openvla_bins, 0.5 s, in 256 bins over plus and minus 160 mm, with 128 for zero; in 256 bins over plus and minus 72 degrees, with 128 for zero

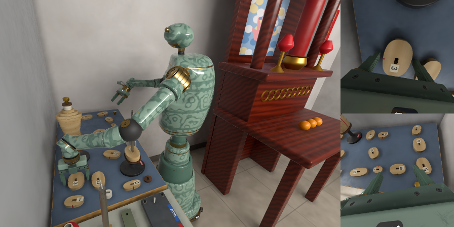R -448 -96 1412, -58 78 -25, -72 -34 60, 82. L -453 319 831, -8 90 42, 91 -11 40, 89. Base. Camera 1485, 8 -91 -42

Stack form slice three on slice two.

128 128 128 128 128 128 191 128 128 128 128 128 128 154 128 128 128
